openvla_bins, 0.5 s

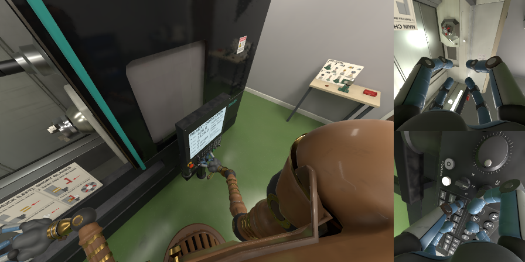R 60 255 1177, -67 -26 69, 14 -96 -23, 13, tips 0 1 178, 34 0 132, 0 34 132, -34 0 132. L -716 430 455, -93 27 -26, 25 96 8, 51, tips 0 36 179, 35 0 179, 0 -36 179, -35 0 179. Base. Head -24 48. Camera 1331, 0 -67 -74

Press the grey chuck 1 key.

133 131 125 128 128 128 19 128 128 128 128 128 128 128 128 128 128 128 128 128 128 128 128 128 128 67 128 128 128 128 128 128 128 128 128 128 128 128 128 128 128 128 128
